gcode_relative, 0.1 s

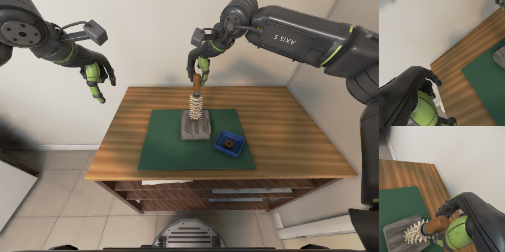R 556 -31 1081, 0 0 -100, 78 63 0, 25, tips 15 26 124, 24 66 126, 6 66 125, -10 41 66, -21 39 59. L 455 241 1108, -1 1 -100, -100 0 1, 47, tips 15 -4 123, 15 -89 124, 6 -44 74, -10 -41 66, -22 -39 60. Base. Head 0 49. Camera 102 1 1349, 66 0 -75, 0 -100 0

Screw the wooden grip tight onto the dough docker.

T1 G91 G1 X-0.5 Y-0.2 Z-0.2 A-0.1 B0.1 C-10.7 S7.1
T1 M100 (thumb) 0.4 2.4 -1.1
T1 M100 (index) -0.1 -1.3 -0.1
T1 M100 (middle) -0.3 -1.5 0.0
T2 G91 G1 X-0.4 Y0.2 Z0.1 A0.0 B0.0 C0.0 S46.7
